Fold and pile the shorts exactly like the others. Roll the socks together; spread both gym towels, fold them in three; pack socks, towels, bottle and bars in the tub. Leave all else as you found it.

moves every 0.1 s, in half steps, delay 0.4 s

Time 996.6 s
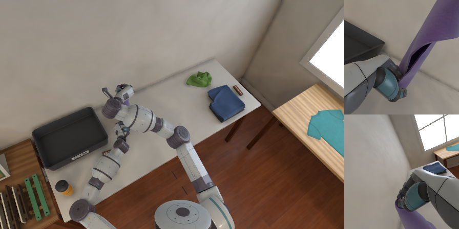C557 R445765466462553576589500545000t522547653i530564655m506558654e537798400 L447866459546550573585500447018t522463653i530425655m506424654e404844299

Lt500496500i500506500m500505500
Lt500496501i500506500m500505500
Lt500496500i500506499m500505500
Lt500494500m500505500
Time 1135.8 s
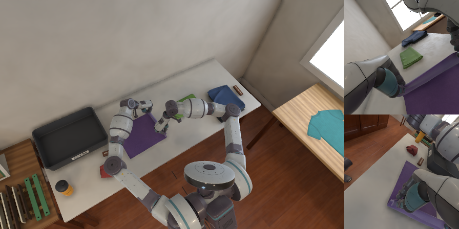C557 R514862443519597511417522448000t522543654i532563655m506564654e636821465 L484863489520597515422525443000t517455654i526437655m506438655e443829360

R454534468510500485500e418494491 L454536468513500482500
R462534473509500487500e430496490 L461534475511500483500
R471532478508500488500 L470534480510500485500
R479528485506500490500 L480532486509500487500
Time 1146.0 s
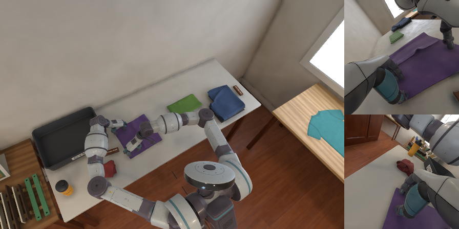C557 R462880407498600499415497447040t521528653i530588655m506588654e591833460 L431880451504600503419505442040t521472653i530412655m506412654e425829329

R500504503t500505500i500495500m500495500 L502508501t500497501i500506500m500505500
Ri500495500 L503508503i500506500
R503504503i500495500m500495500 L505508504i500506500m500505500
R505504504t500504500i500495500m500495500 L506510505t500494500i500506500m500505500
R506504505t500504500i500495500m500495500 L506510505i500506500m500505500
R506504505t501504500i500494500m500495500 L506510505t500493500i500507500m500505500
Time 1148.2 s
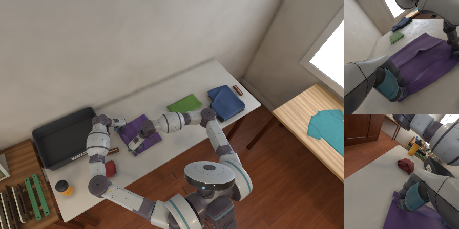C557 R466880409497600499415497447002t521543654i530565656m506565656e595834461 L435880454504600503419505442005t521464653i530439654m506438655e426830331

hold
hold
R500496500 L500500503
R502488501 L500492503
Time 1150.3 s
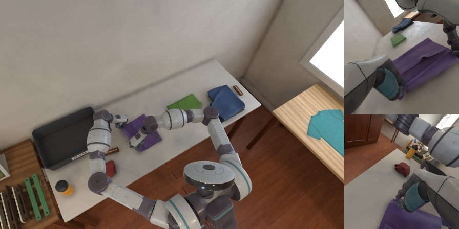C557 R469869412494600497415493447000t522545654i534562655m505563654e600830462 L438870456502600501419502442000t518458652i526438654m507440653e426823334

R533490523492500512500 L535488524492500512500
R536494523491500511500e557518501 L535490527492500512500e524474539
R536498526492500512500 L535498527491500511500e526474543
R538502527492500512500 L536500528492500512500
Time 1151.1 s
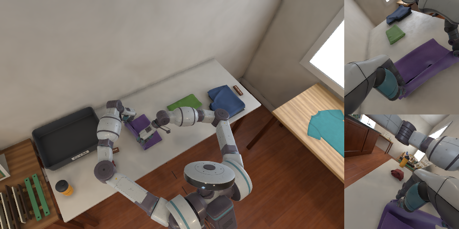C557 R480863420476596486419472449000t522545654i534562655m505563654e622839463 L449864464485598489420481442000t518458652i526438654m507440653e434813348

R533516523492500512500 L533514526492500512500
R530520520492500512500e547528485 L532518524492500512500e534490540
R527522518492500512500 L527520521492500512500e534488540
R525524516492502512500 L524522518492500512500
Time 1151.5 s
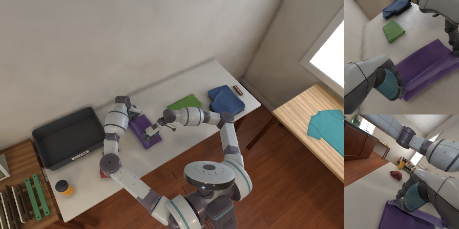C557 R488864426468593480422462451000t522545654i534562655m505563654e634846462 L457865470476596483423471444000t518458653i526438654m507440653e440811358

R522528514491502511500 L521524515492502512500
R517530511491500511500 L515528513492502512500
R512530508492500512500 L512528510492500512500
R506520502 L506518505
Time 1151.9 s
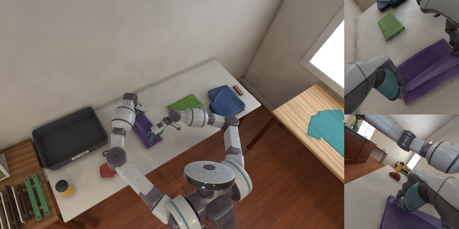C557 R494868430460588475426453453000t522545654i534562655m505563654e644852458 L463868475468592477426461446000t518459653i526439654m507440653e447809367

hold
R498498499
hold
hold
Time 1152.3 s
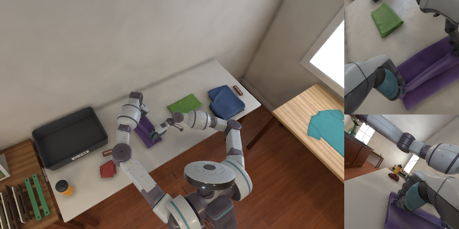C557 R497873433452583470430444457000t522545654i534562655m505563654e651861454 L466874477461587471429451449000t518459653i526439654m507440653e454810373

hold
R504504501t502523491i495486494m501496497 L496498499t505479494i503513495m500501499
R509504502t500503497i497505499m500512500 L491496495t504498499i503494501m499487502
R504500501505500491500t500480500i500526500m500523501 L490494494504500493500t502517501i502476502m499472503
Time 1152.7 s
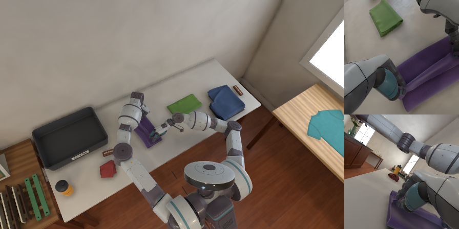C557 R497874433451582470430443457000t522545654i534562655m505563654e651862453 L467875477460587471430450449000t518459653i526439654m507440653e454810373

R495494496510500482500t501473501i500529500m500526501 L490492494510500485500t501523501i501471501m499468502
R487488494513500479500t501475501i499525500m501518500 L490492494514500480500i501476500m500479500
R487490494513500479500t500489500i498512499m501512499e468446525 L490494494514500480500t500509500i501485499m500490499
R490490494514500478500t500496499 L491494495514500480500i500493499
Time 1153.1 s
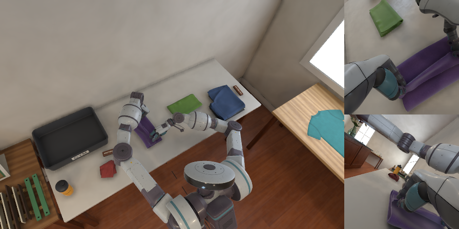C557 R498875434451582470430443457000t520545653i530565655m505566654e652862453 L466874477460587471430450449001t520458653i529438655m506437653e454810373

R491490495514500478500t500499500m500503500 L492494494514500480500e467514464
R490490494513500479500t500501500 L492496494513500482500
R490492494513500479500t500501500 L491496495514500480500
R490492494513500479500 L491498495514500480500
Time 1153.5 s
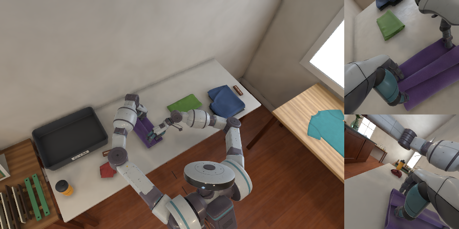C557 R497874433463590477423456453053t521520653i530594655m506593655e647853457 L464873476471593479425464445053t521480654i530407655m506406655e447813367

R490494494513500479500 L490500494513500479500
R488496492513498479500e453456512 L492500494513500479500
R488496492513498479500 L491500492513500482500
R488496492514500478500 L491502492513500482500
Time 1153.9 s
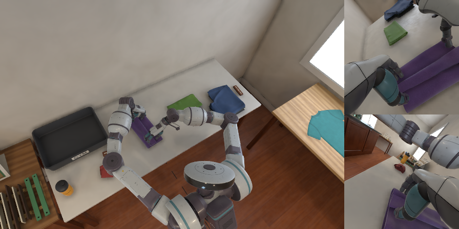C557 R496872432478596486418474449056t521520653i529596654m506596654e639844461 L464872476484598489421480442055t521480654i530404655m506404655e441817360

R490498494514500478500 L490502494514500480500
R488498492513500479500 L491504495514500480500
R488500492513500479500 L490504494514500480500e487532473
R487500491514500480500 L492504494513500482500e488528474
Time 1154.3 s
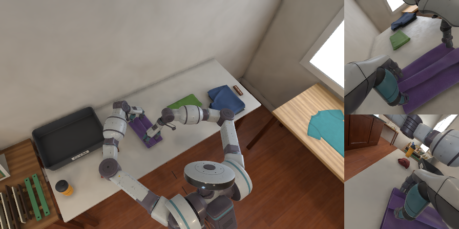C557 R494872431493600495416491447055t521520653i529596654m506596654e629835464 L462872475498600498419497441056t521480654i530404655m506404655e437823353

R488500492514500480500 L492504494513500482500e490528475
R492498494508500488500 L494504495508500488500e495522485
hold
hold
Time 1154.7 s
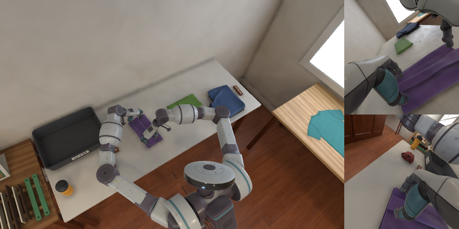C557 R493872430509600505415510448055t521520653i529596654m506596654e618828465 L461872474512599509420514442056t521480654i530404655m506404655e434830347

R503500503500500500500
hold
hold
R498500499
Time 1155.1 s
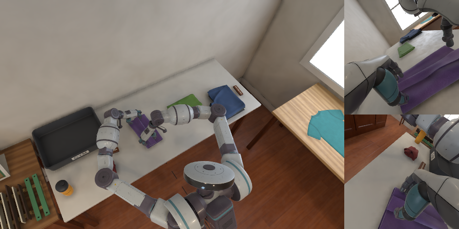C557 R491872429518598511417521448055t521520653i529596654m506596654e611824464 L460872473520597514422524443056t521480654i530404655m506404655e432834343

R498500499 L500500500
hold
hold
R503506503503500497500 L503506503503500497500
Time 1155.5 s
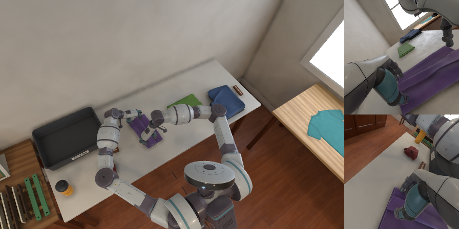C557 R492872429518598511417521448055t521520653i529596654m506596654e611824464 L460872473520597514422524443056t521480654i530404655m506404655e432834343

R506510505504500493500 L507510504505500494500
R511510509505500491500 L512512508505500491500
R515506510505500491500 L515506510505500491500
R521504513505500491500 L521502513506500492500
R524500515504500493500 L525500516505500494500
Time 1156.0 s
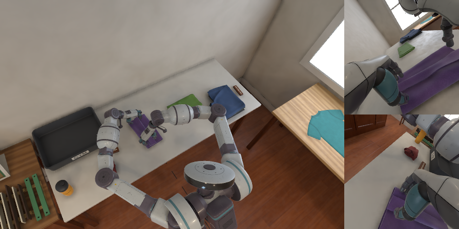C557 R492872429518598511417522449055t521520653i529596654m506596654e611824464 L460873474520597515422525443056t521480654i530404655m506404655e432835343

R527498518 L527500518504500495500
R528498519501500498500e529490503 L528498519
R530500520 L528500519t501499500e508494518
R530498520m499501500 L530498520t501499499
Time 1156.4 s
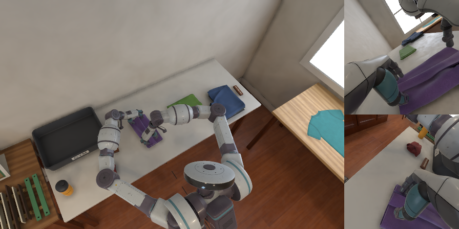C557 R495873431524596515419529449055t521520653i529596654m506596654e610822464 L464874476526595519423532444056t521480654i530404655m506404655e433839344

R531498519i501500501 L530496520
R530500520 L530500520
R528498519i500499500 L528498519
R528498519m501499500 L528498519t499500501
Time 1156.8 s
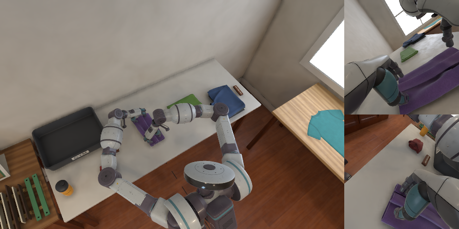C557 R501873435526595516419531450055t521520653i529596654m506596654e616821465 L470874480528594520424534445056t521480654i530404655m506404655e435840347

R528498519 L528498519
R531500519 L530498520
R531498519499500502500 L530498520499500502500e513488522
R530496520497500503500 L530494520497500503500
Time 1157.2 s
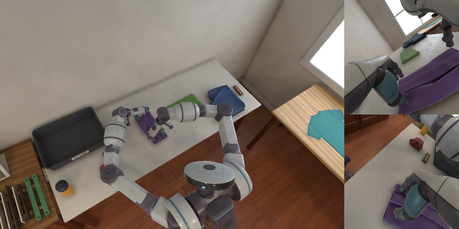C557 R507873440526595516419530450056t521520653i530596655m505596654e623821465 L476873484528594520424534445055t522479653i530404655m506404655e438840351

R531488522496500507500 L531486519496500507500
R530480520494500510500e554498496 L533480520494500510500
R530464520492500512500 L530462520491500513500
R527456518491500513500 L527456518490500515500
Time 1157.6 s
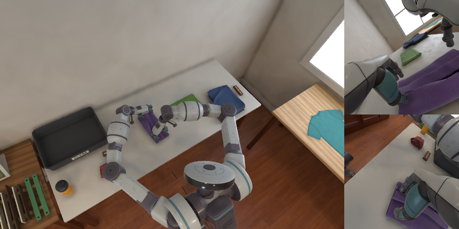C557 R513872444525595516419530450055t521520653i530595655m506596654e630822465 L482873488528594520424534445055t521480654i530404655m506404655e441839355

R517468511 L515466510494500510500e513456522
R507490504497500503500 L506490502
hold
hold
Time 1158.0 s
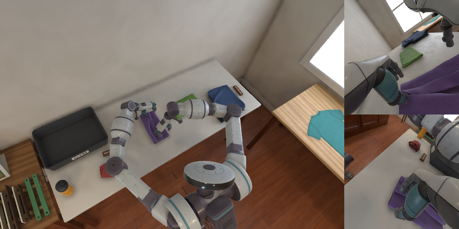C557 R519869447520597513417523449055t521520653i530595655m506596654e640822464 L488870492522596516422528444055t521480654i530404655m506404655e444833362

hold
hold
L503498500
R502498501 L504498501
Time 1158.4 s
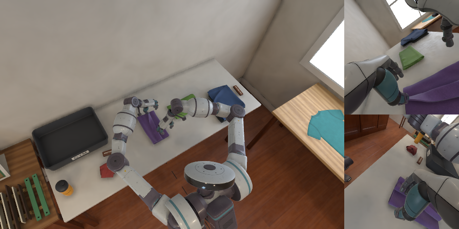C557 R522864449514599509416517448055t521520653i530595655m506596654e645822464 L490865494517598512421521443055t521480654i530404655m506404655e446827365

hold
hold
hold
L479506490505500494500
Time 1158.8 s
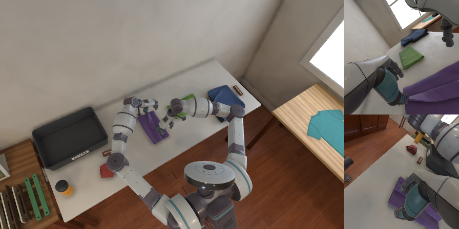C557 R522864449515599509416517448055t521520653i530595655m506596654e645822464 L491864494517598512421521443055t521480654i530404655m506404655e446827365

L460516482509500487500
L454526479511500483500
L465532486511500483500
L481532494509500487500e493540478
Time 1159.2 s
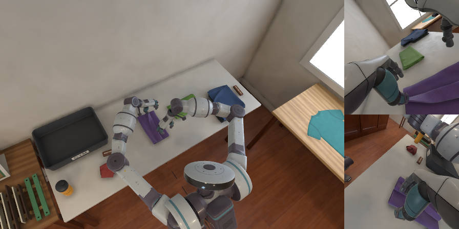C557 R522864449515599509416517448055t521520653i530595655m506596654e645821464 L491864494517598513421521443055t521480654i530404655m506404655e446827365

L496528502508500488500e499532489
L512518508506500490500
L522512511505500491500
L528502513504500495500
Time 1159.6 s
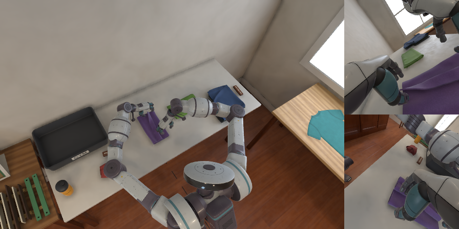C557 R522864449515598509416517448055t521520653i530595655m506596654e645822464 L483869490527594520423533445055t521480654i530404655m506404655e442836358

L531498513
L533492510
L535490509
L531490503
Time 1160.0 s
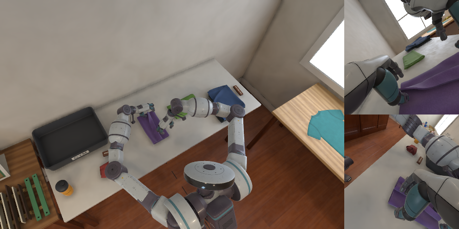C557 R522864449515598509416517448055t521520653i530595655m506596654e645821464 L486873492534591525427542447055t521480654i530404655m506404655e443843357

L531492500e499490502
L531494498
L531496495
L529500493
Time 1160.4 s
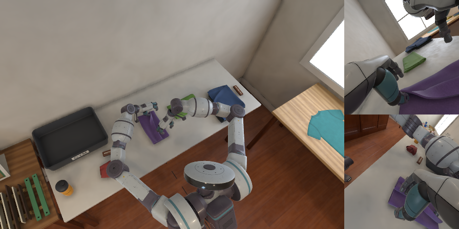C557 R522864449515598509416517448055t521520653i530595655m506596654e645821464 L493871495534591525427542447055t521480654i530404655m506404655e445843360

L525504495
L518504497
hold
L500500500
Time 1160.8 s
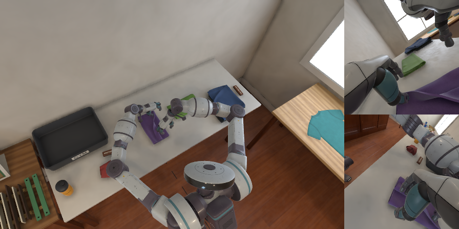C557 R522864449515599509416517448055t521520653i530595655m506596654e645821464 L500870494534591525427542447055t521480654i530404655m506404655e445842360

hold
hold
hold
hold
